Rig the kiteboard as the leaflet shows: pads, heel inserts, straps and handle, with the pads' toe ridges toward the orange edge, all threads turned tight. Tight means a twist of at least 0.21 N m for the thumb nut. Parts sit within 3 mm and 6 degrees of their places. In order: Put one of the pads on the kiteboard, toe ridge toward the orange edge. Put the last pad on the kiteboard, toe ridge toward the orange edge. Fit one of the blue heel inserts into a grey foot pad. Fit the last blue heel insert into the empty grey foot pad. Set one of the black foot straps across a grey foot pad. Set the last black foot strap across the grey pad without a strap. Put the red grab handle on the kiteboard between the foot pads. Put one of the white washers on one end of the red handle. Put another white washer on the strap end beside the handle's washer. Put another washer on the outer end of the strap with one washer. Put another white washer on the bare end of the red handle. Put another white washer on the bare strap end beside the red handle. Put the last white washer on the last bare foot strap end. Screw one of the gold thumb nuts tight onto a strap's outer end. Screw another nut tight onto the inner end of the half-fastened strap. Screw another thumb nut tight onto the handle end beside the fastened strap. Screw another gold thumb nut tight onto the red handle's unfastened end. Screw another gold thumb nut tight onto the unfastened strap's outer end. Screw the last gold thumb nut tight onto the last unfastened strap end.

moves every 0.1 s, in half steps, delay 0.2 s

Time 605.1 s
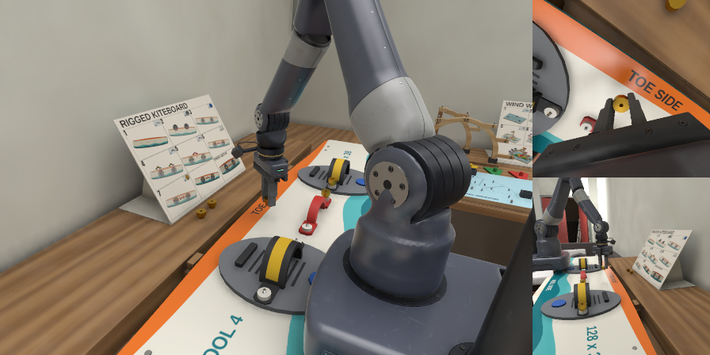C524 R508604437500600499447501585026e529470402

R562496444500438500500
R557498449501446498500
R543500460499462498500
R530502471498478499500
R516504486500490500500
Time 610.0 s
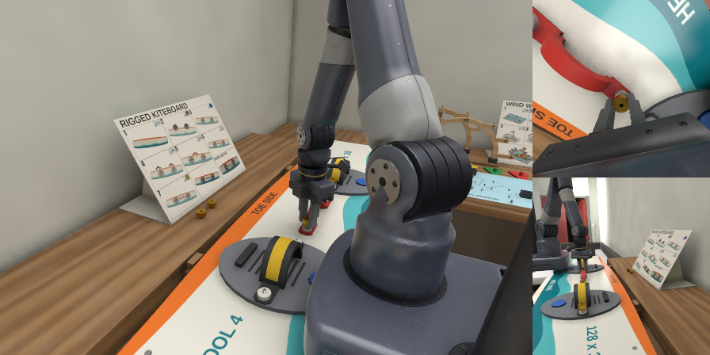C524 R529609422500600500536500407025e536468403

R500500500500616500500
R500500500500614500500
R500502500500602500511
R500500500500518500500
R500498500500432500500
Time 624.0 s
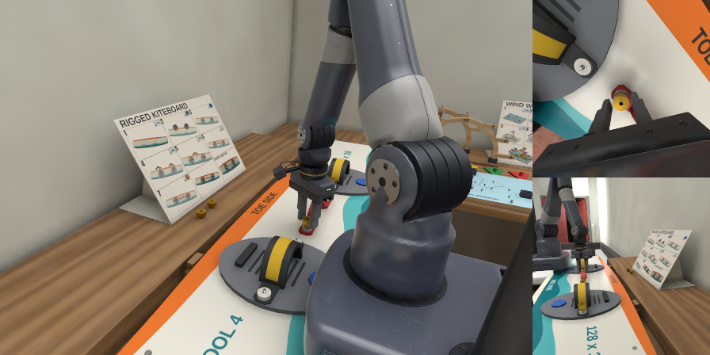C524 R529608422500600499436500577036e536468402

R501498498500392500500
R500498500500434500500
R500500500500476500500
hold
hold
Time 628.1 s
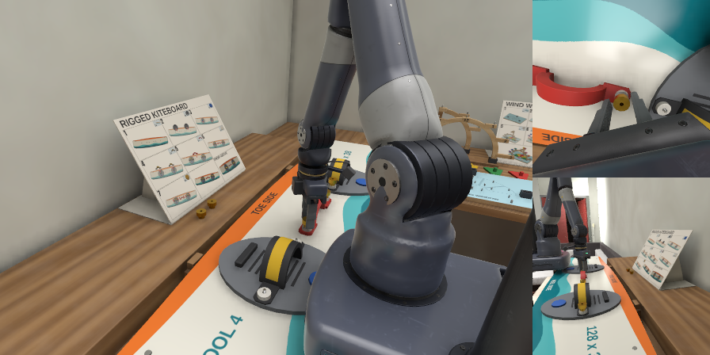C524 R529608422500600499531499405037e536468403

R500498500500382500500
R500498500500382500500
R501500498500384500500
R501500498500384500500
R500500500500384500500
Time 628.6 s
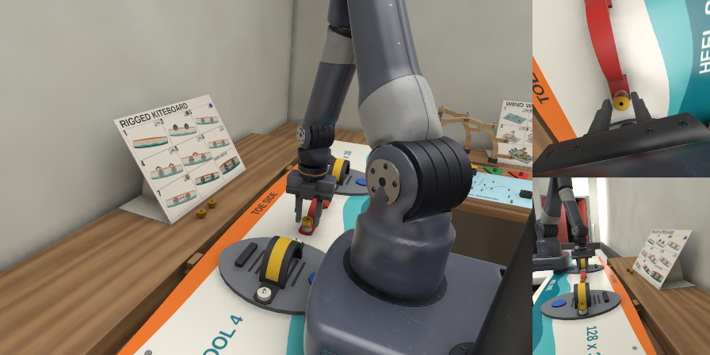C524 R529608422500600500599500485037e536468402

R500500500500382500500
R500500500500384500500
R500498500500382500500
R502498501500384500500
R502500501500384500500
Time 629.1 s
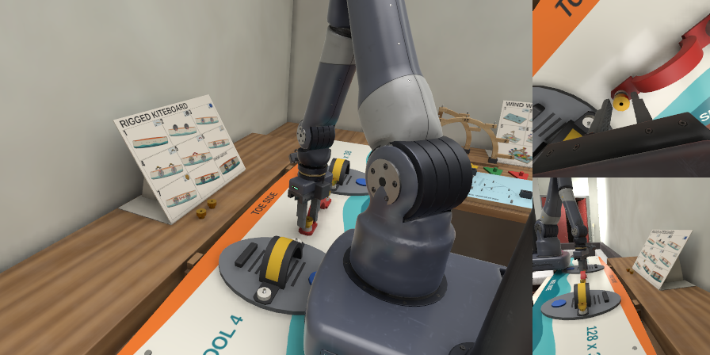C524 R529608422500600500559500581037e536468402

R501500498500382500500
R501500498500384500500
R500500500500382500500
R500500500500384500494
R500500500502382501500
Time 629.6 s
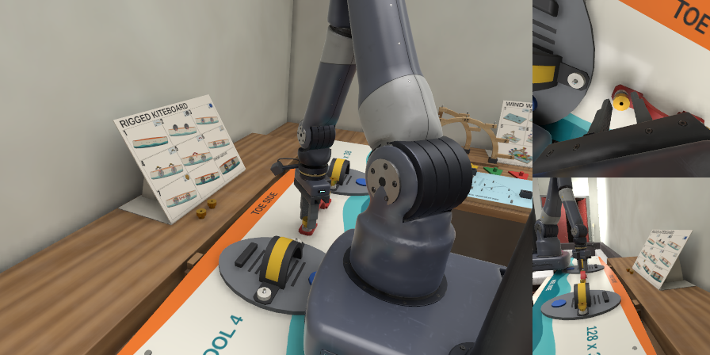C524 R529608422500600499465501594037e536468402

R500498500502388501500
R501498498500434500500
R501500498500476500500
hold
hold
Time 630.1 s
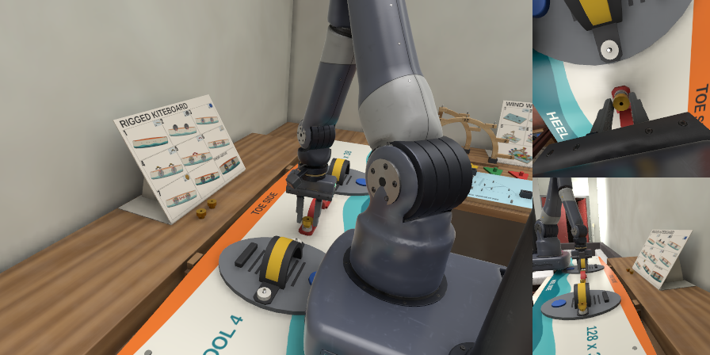C524 R529608422500600499406500535031e536468402

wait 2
R500498500500550500485
R500500500500600500500
R500500500500616500500
R500500500500618500500
R500500500500618500500
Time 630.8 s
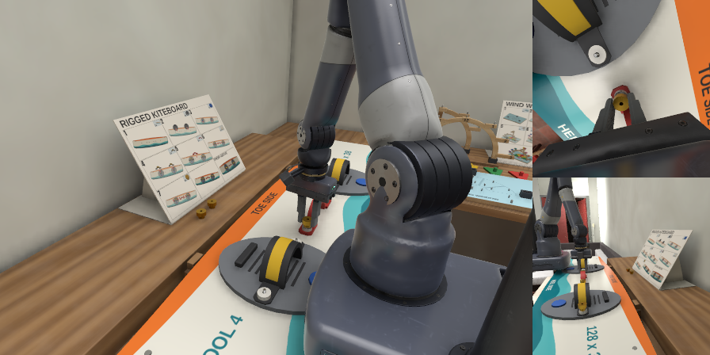C524 R529608422500600500425500566025e536468402

R502500501500618500500
R502500501500620500500
R502500501500618500500
R500500500500618500500
R500500500500618500500
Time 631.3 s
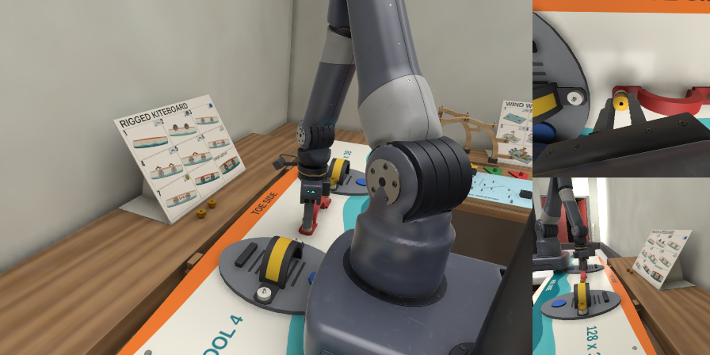C524 R529608422500600500526500597025e536468402

R500500500500618500500
R502500501500616500500
R502500501500618500500
R502500501500618500500
R500500500500596500500
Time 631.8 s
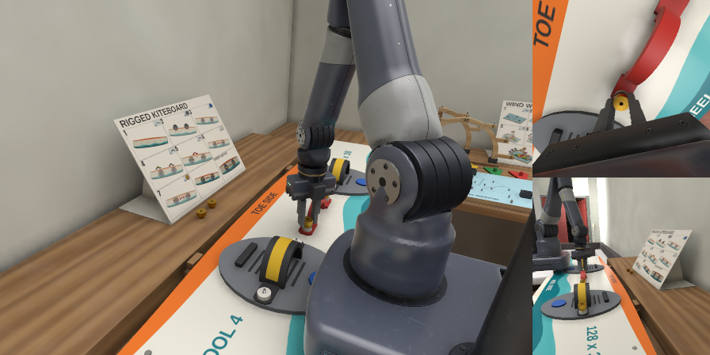C524 R529609422500600499600500509025e536468403

R500500500500574500500
R500500500500564500500
R502500501500564500500
R502500501500564500500
R502500501500564500500
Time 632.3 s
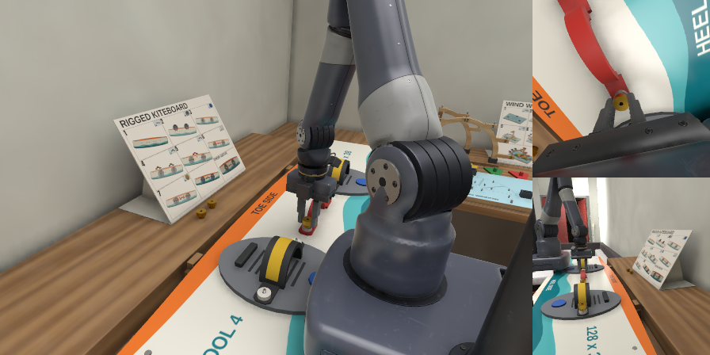C524 R529609422500600499580499440025e536468403

R500500500500562500500
R500500500500562500500
R500500500500564500500
R500500500500562500500
R500500500500546500500
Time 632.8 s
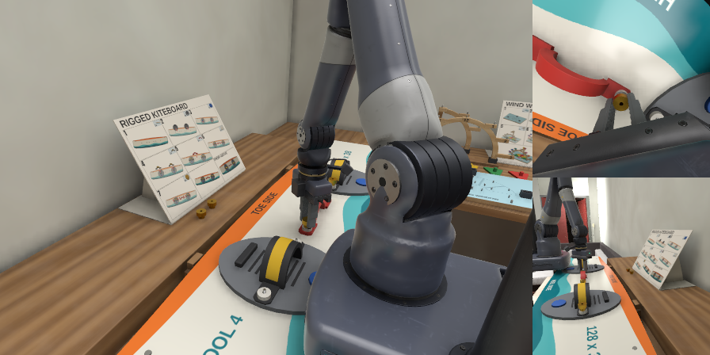C524 R529609422500600499532499405025e536468403

R500500500500530500500
R500500500500488500500
R500500500500480500500
hold
hold
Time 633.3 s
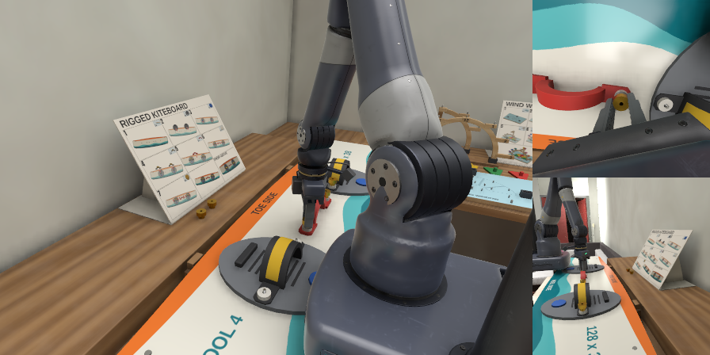C524 R529609422500600499506499400025e536468403

hold
R500500500500510500500
R500502500500520500500
R500502500500518500500
hold
hold
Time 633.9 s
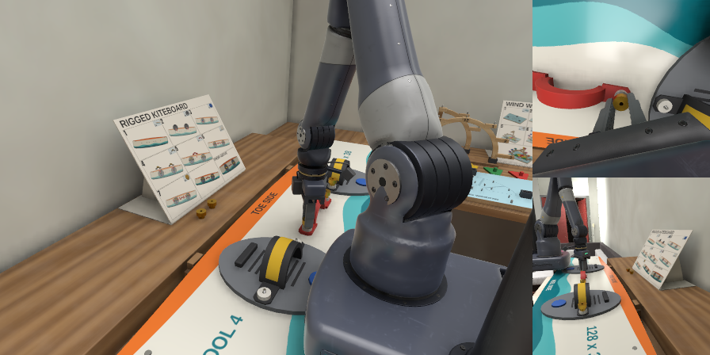C524 R529609422500600499499499400025e536468403

R500500500500500500500
hold
hold
hold
R500500500500500500513
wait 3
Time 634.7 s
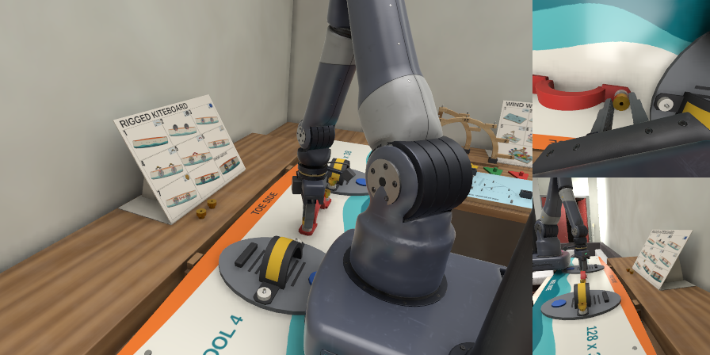C524 R529609422500600499498499400034e536468403

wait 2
R494480500500494500500
R483462504500484500500
R462462511500462500500
R442472518500442500505
R430482521500434500500
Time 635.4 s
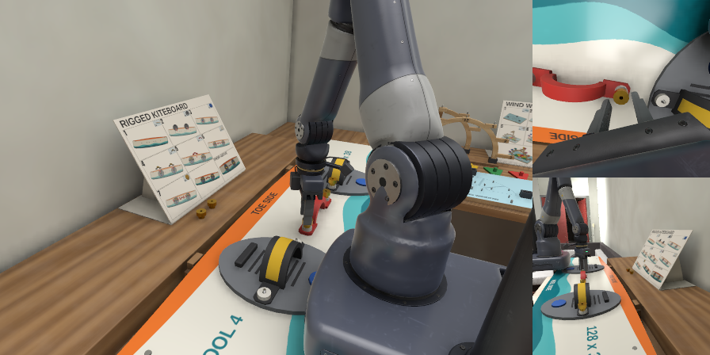C524 R526604423500600499507499400038e536465397

R431492519500432500500
R433496518500432500500
R437498519499434502500
R437502519499432502500
R440504517500432500500
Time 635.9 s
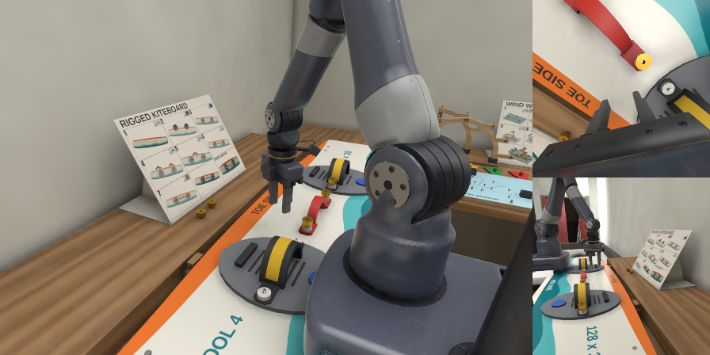C524 R508600428501600500564499424043e527467396

R442504516500432500500
R440504517499430502500
R439506519499432502500
R440506517500434500500
R440508517500432500500
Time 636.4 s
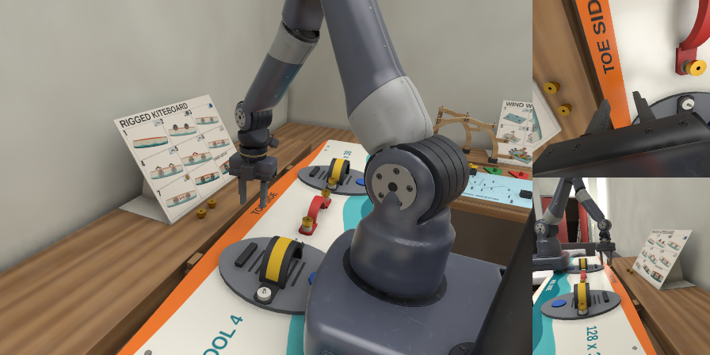C524 R491601433500600499598499478043e518472398

R437508519500430500500
R435510518499432502500
R433510520499432502500
R433512520500434500500
R437514519502442501500
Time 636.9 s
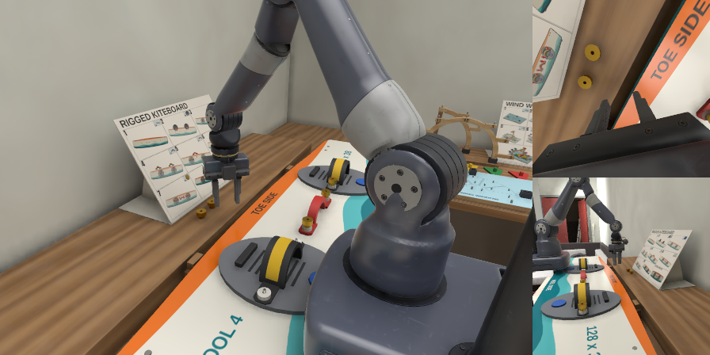C524 R475604437501600499593500536043e510478401

R447514515501456502500
R464512511499474502500
R480508505500488500500
R491504502
hold
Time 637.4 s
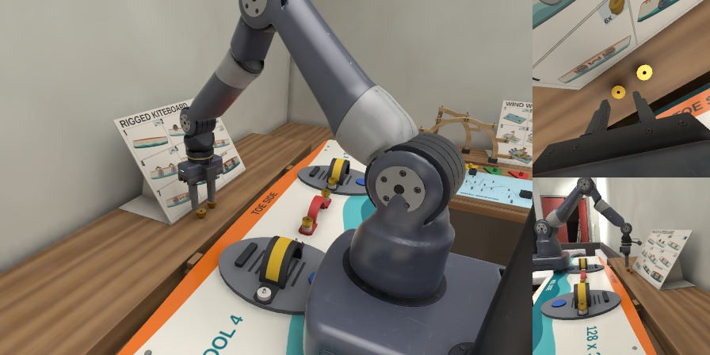C524 R460608442501600499568500574043e502486403

R502500499
hold
hold
R502498501
hold
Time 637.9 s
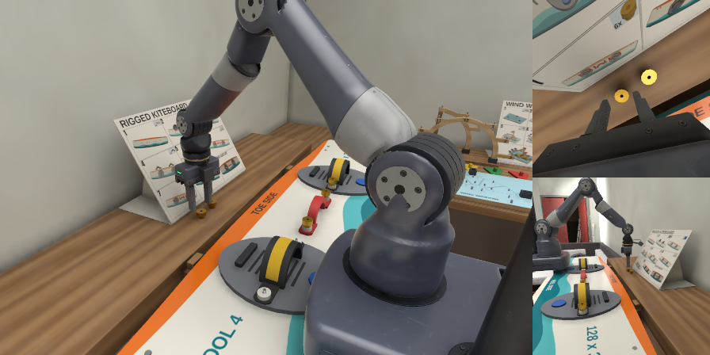C524 R458608442501600500566500575043e501488404

hold
hold
R502498499
hold
R502498499
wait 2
R502510501499500502500
R502522501
R502528501
R502526501
R502522501
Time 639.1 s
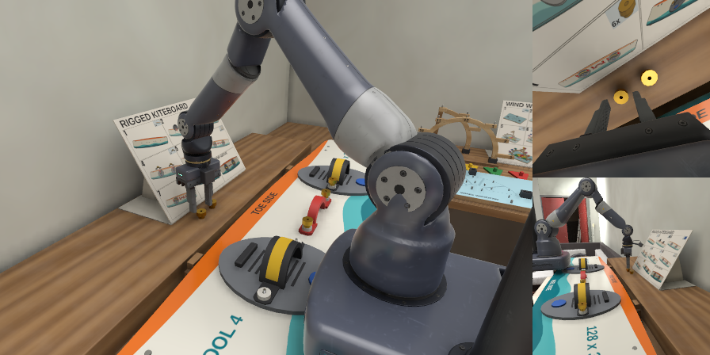C524 R459611442500600499566500575043e500489405

R502516501
R501510498
hold
hold
R502498501500500500460
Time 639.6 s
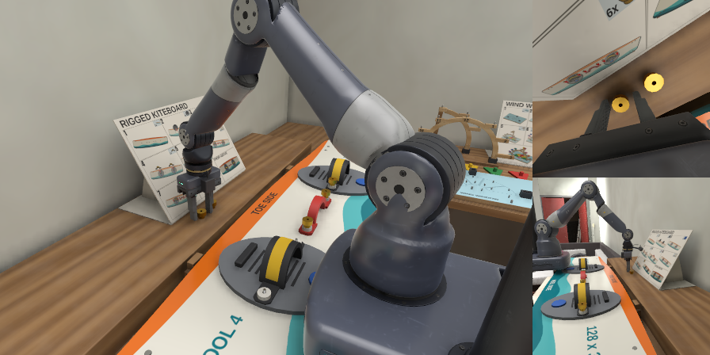C524 R459616442500600499566500575043e498492406

R502498501500500500460
R502498499500500500460
R502498499500500500466
hold
hold
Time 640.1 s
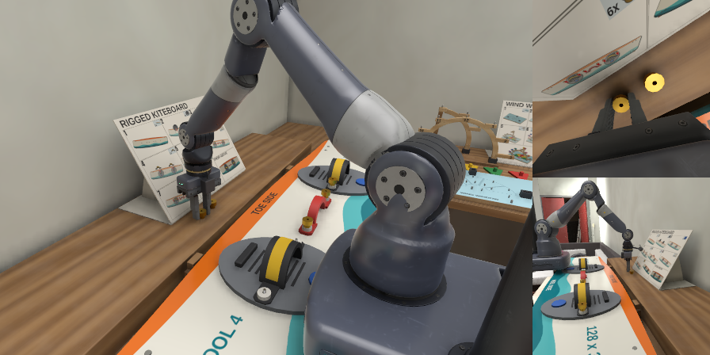C524 R459616442500600499566500575026e498492406

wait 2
R501482488500492500500
R501466471500482500500
R504462445502462501500
R509470424500444500500
R513478417500436500500
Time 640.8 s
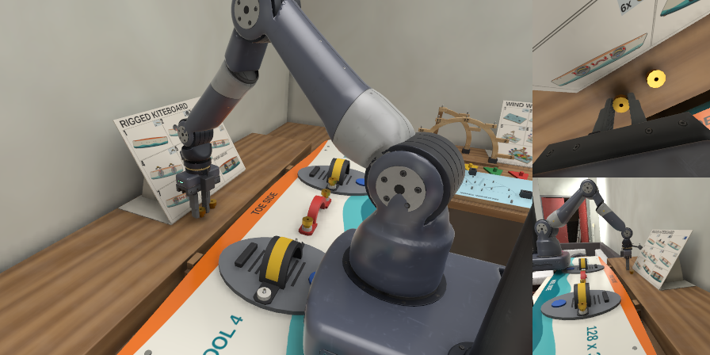C524 R459612438500600500558500581026e500487401

R515480417500432500500
R519484420498432499500
R523486425498432499500
R525488426498430499500
R527488428500432500500
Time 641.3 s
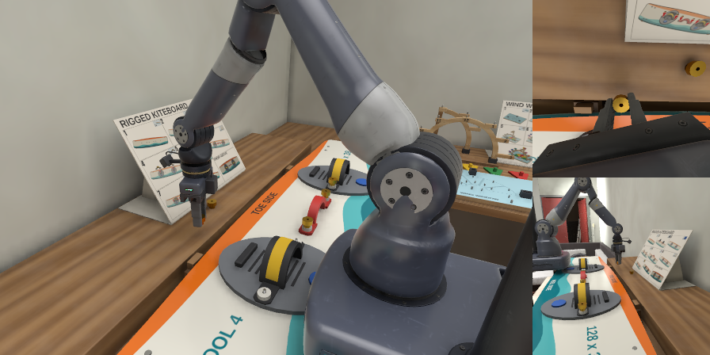C524 R463607416500600500500500600026e502477389

R530490433500434500500
R532490434498432499500
R534492434498432499500
R535492435500432500500
R540492434500430500500
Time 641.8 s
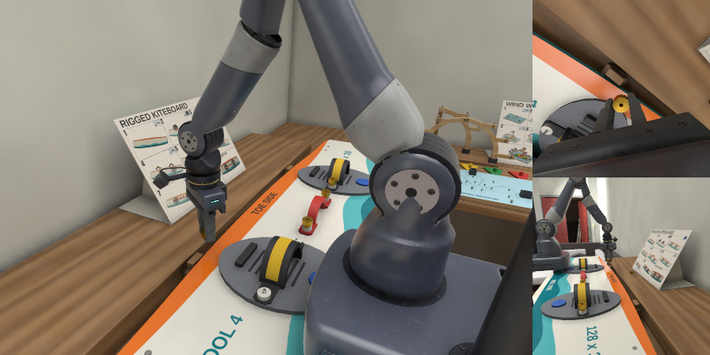C524 R470604399501600499445501583026e506471381

R543492437498432499500
R545492437498432499500
R548492436500430500500
R553494437500432500500
R557496438498432499500
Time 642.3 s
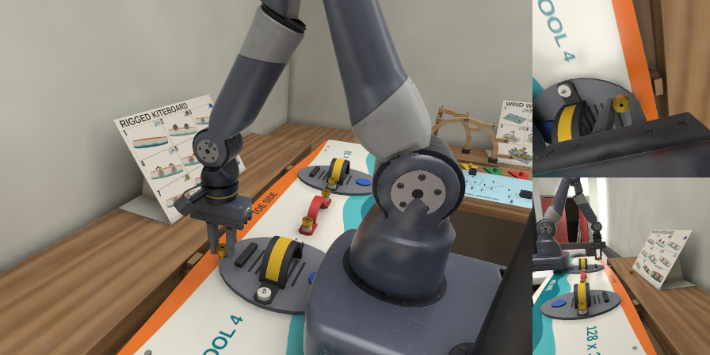C524 R481602382501600499406501533026e511466371

R558496443498438499500
R557498447500444500500
R550500459500460500500
R536502474498478499500
R519504489498490499500
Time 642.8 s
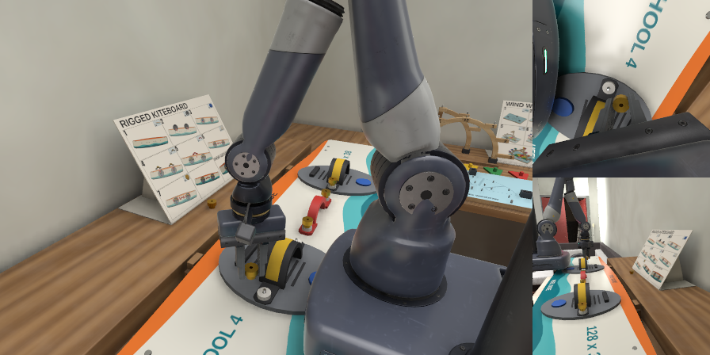C524 R498601365501600500405501470026e518461361

R509504496
R502502499
hold
hold
hold
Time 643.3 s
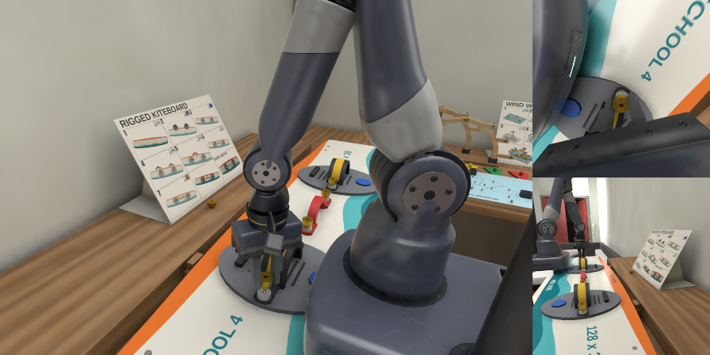C524 R501602362501600500407501463026e518461360

hold
hold
R501500502
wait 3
R500504508
R499508512
R499512510
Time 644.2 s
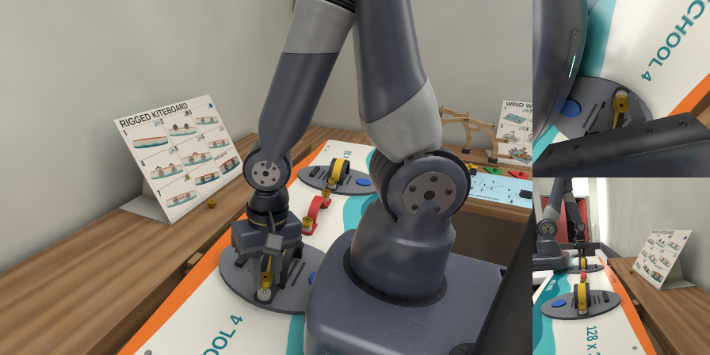C524 R501603363501600500407501463026e518461361

R500516506
R501516504
R499512502
R500506500
hold
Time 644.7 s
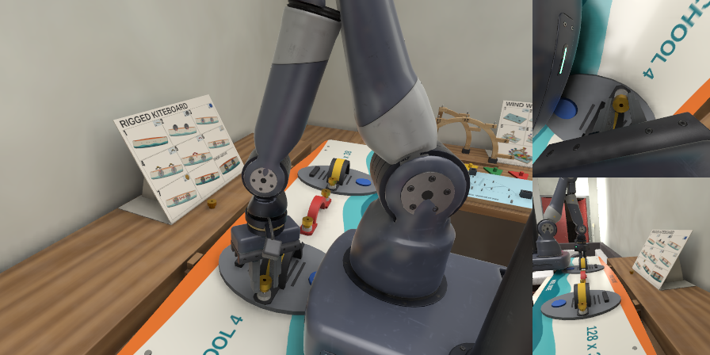C524 R501606365501600500407501463026e512464363

hold
R502500501500550500500
R502500501500600500500
R502500501500614500500
R502500501500616500500
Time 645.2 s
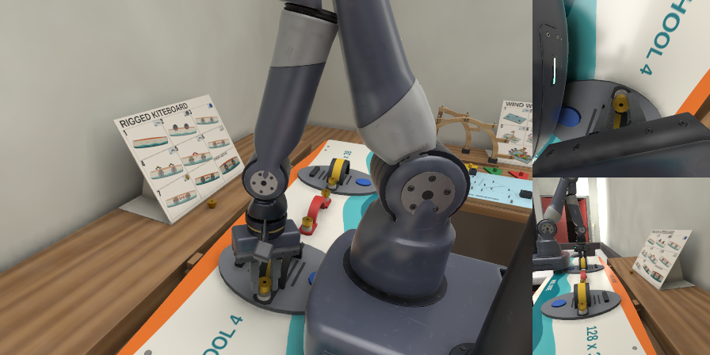C524 R501607365501600500400501500025e511464363

R502500501500620500500
R502500501500618500500
R502500501500618500500
R502500501500620500500
R502500501500618500500
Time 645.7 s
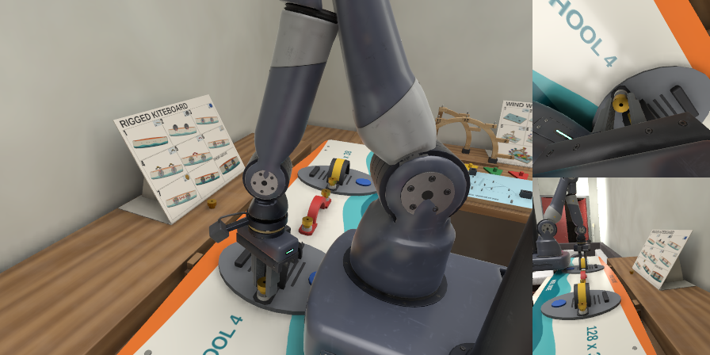C524 R501607364501600500445501583025e511464363

R502500501500620500500
R502500501500618500500
R502500501500618500500
R502500501500618500500
R502500501500620500500
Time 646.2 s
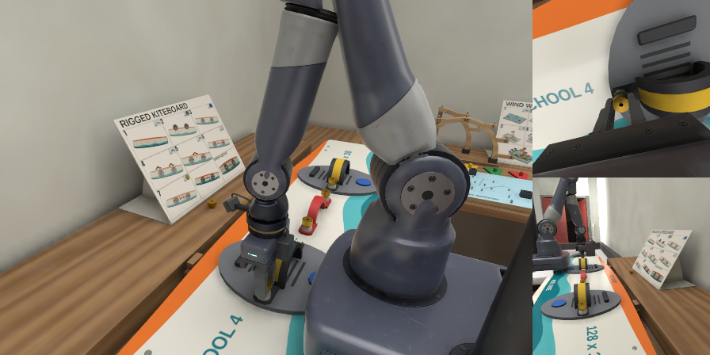C524 R501607364500600500551500586025e511464363

R502500501500618500500
R502500501500620500500
R501500502500618500500
R501500502500618500500
R501500502500618500500
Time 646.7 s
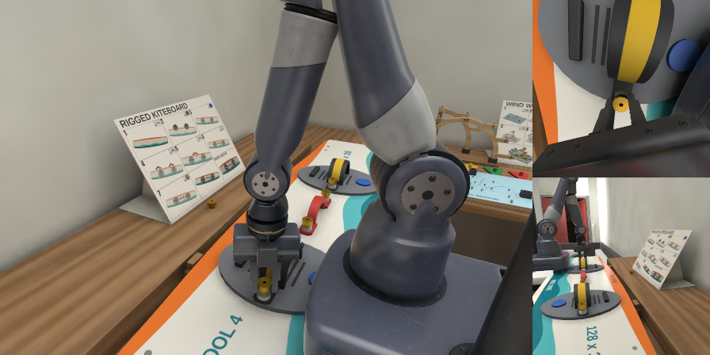C524 R501607364500600500600500492025e511465363

R502500501500620500500
R502500501500618500500
R502500501500604500511
R502500501500520500500
R501498502500434500500
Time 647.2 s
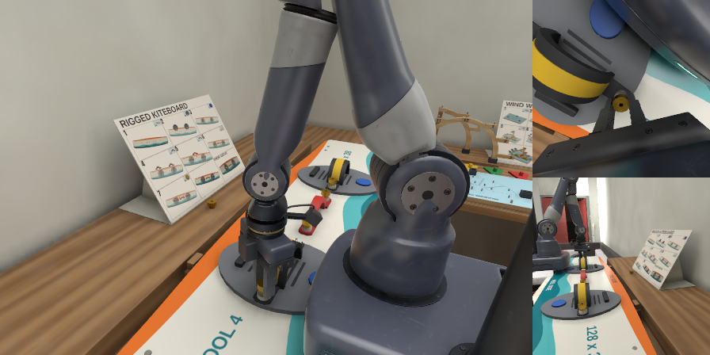C524 R501607364501600500538500408026e511465363

R499496502500392500500
R500496500500382500500
R500496500500384500500
R502496501500386500500
R501496502500382500500
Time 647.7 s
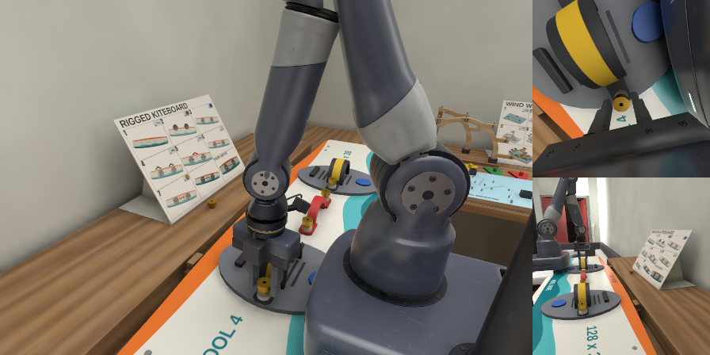C524 R501607364501600500593500462036e511464363

R501496502500382500500
R500498500500384500500
R500498500500384500500
R502500501500382500500
R502500501500384500500
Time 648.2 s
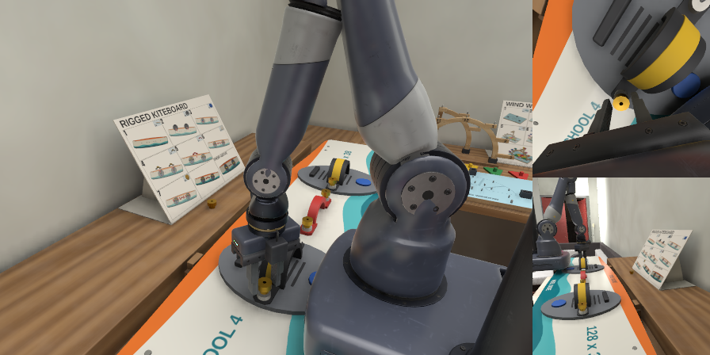C524 R501606364500600500583500556036e512464363

R502500501500386500500
R501500502500386500500
R501500502500382500500
R500498500500384500500
R500498500500382500500
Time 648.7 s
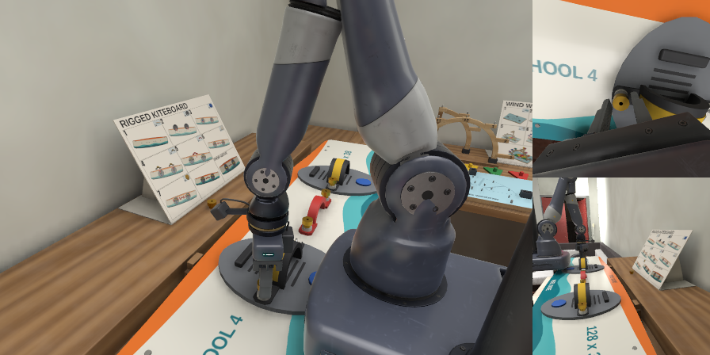C524 R501606365500600500478500597036e512464363

R502500501500386500500
R502500501500386500500
R502500501500384500500
R500500500502386501500
R500500500502384501500
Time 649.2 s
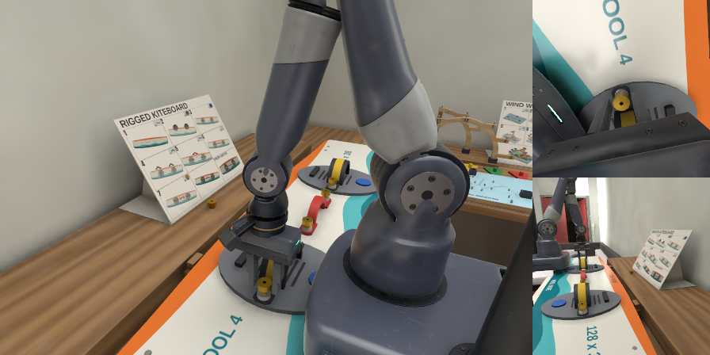C524 R501606364501600499403501524036e512464363

R501498502500384500500
R501498502500384500494
R502500501500384500500
R502500501500390500500
R500500500500434500500
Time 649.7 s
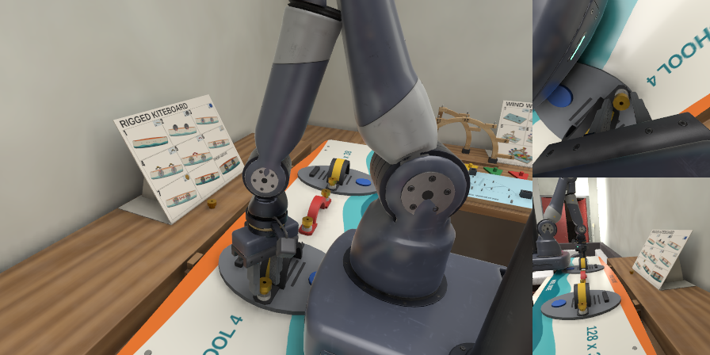C524 R501606364501600500426501433031e512464363

R500498500500476500500
hold
R501500502
hold
hold
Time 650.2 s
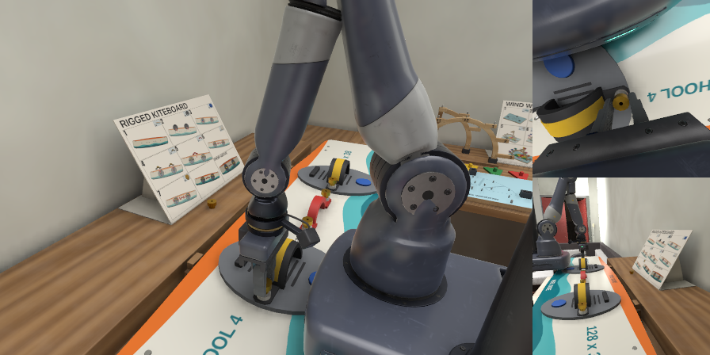C524 R501606364501600500459501409030e512464363

hold
R502500501500550500485
R502500501500598500500
R500498500500616500500
R502500501500616500500
R502500501499616502500
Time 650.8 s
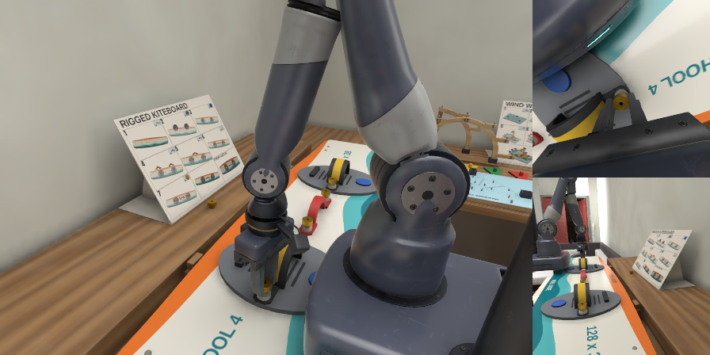C524 R501606364501600500430501429026e512464363

R502500501499618502500
R502500501500618500500
R502500501500616500500
R502500501500614500500
R500500500500616500500
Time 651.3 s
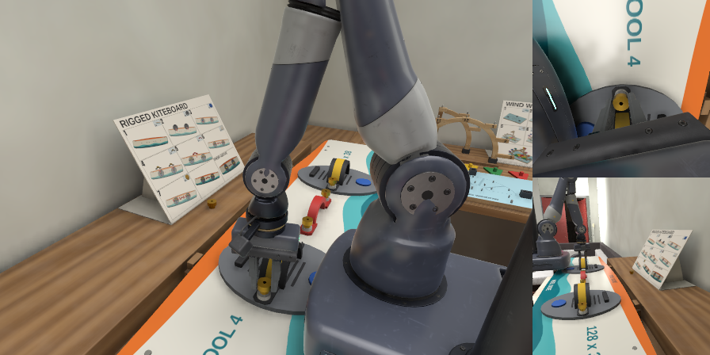C524 R501606365500600500405501531026e512464363

R500500500500616500500
R500500500500618500500
R500500500500618500500
R500500500500616500500
R500500500500618500500
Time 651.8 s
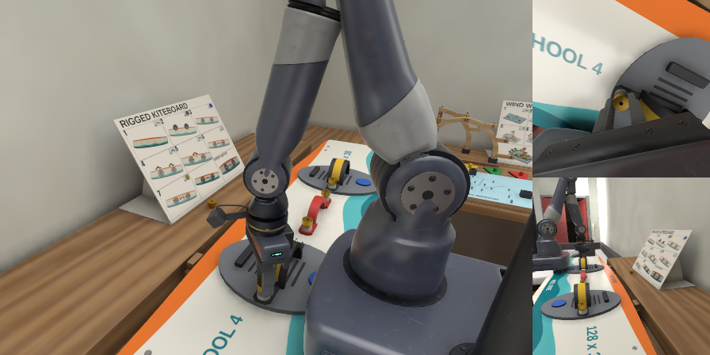C524 R501606364501600500484500599026e512464363

R500500500500614500500
R501500502500614500500
R501500502500618500500
R501500502500618500500
R502500501500618500500
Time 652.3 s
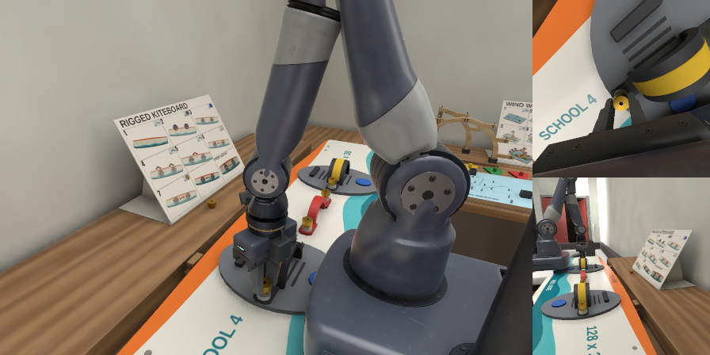C524 R501606364501600500580500560026e512464363

R502500501500616500500
R502500501500616500500
R502500501500618500500
R502500501500618500500
R502500501500616500500
